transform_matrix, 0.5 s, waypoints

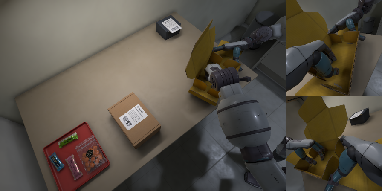R 700 -250 32, 6 87 -49, 100 -8 -2, 119, tips 19 -36 136, 30 157 132, 5 149 141. L 725 -125 23, -15 -9 -99, -50 87 0, 29, tips 22 -32 153, 30 -82 154, 6 -80 152. Base. Camera 846 435 776, 22 -40 -89, -91 -41 -4
right matrix: 0.053 0.997 0.060 0.700 0.486 -0.078 0.870 -0.250 0.872 -0.017 -0.489 0.032; gripper: 0.119; thumb: 0.019 -0.036 0.136; index: 0.030 0.157 0.132; middle: 0.005 0.149 0.141
left matrix: -0.855 -0.497 -0.149 0.725 -0.490 0.867 -0.086 -0.125 0.172 -0.001 -0.985 0.023; gripper: 0.029; thumb: 0.022 -0.032 0.153; index: 0.030 -0.082 0.154; middle: 0.006 -0.080 0.152
base: 0.000 0.000 0.000

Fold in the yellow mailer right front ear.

right matrix: 0.061 0.996 0.067 0.703 0.488 -0.089 0.869 -0.254 0.871 -0.020 -0.491 0.031; thumb: 0.021 -0.033 0.139; middle: 0.006 0.147 0.142
left matrix: -0.854 -0.497 -0.158 0.724 -0.488 0.868 -0.091 -0.124 0.182 -0.001 -0.983 0.007; gripper: 0.028; thumb: 0.022 -0.033 0.153; middle: 0.006 -0.083 0.154
